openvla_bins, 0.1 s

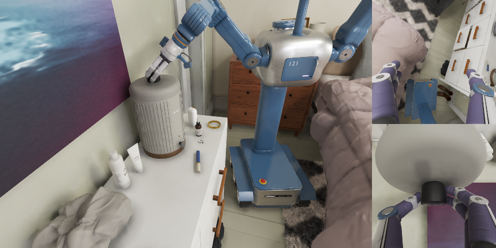R -119 -182 710, -64 57 51, -20 53 -83, 41, tips 0 -31 145, 12 29 146, -12 27 146. L 756 -142 585, -27 95 18, -96 -25 -14, 126, tips 0 75 145, 12 -74 147, -12 -74 147. Camera 1368, -7 -84 -54

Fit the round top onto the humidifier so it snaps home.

129 125 126 128 128 128 53 128 128 128 128 128 128 128 128 128 128 128 128 128 128 128 255 128 128 128 128 128 128 128 128 128
